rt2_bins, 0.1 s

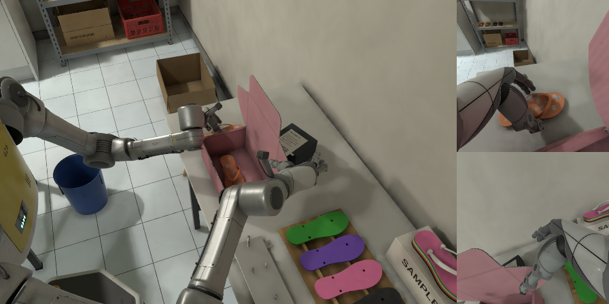R 797 30 263, 14 85 -50, 99 -16 0, 104, tips 9 -10 133, 26 112 135, 6 113 135, -10 44 71. L 666 410 37, 57 -2 -82, 16 -98 14, 71, tips 11 -7 134, 25 -94 135, 7 -94 135, -11 -43 71. Base. Camera 489 -622 1063, 13 66 -74, 98 -20 0

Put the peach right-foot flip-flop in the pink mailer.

0 128 128 128 128 128 128 0 128 128 128 128 128 128 128 128 128 128 128 128 128 128 127 128 128 128 80 128 128 128 128 128 128 128 128 128 128 128 128 128 128 128
